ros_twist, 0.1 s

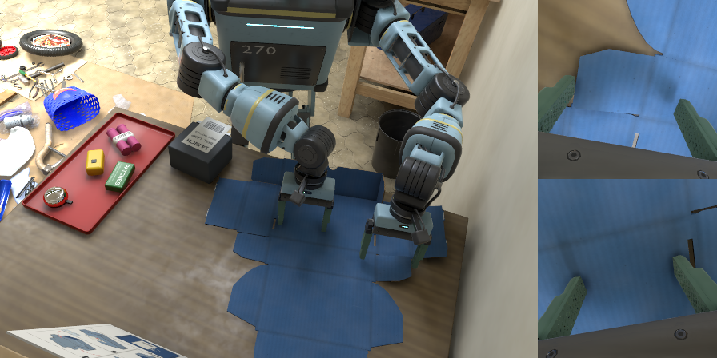R 599 71 16, 18 -2 -98, -14 -99 0, 89. L 695 255 32, 22 -7 -97, -14 -99 4, 102. Base. Camera 1291 -37 906, -68 2 -73, -2 100 5

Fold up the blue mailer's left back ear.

right_twist: {linear: {x: 0.000, y: 0.000, z: 0.000}, angular: {x: 0.00, y: 0.00, z: 0.00}}
right_gripper: {position: 0.090}
left_twist: {linear: {x: 0.000, y: 0.001, z: 0.065}, angular: {x: -0.13, y: 0.02, z: 0.01}}
left_gripper: {position: 0.100}
cmd_vel: {linear: {x: 0.000, y: 0.000}, angular: {z: 0.00}}
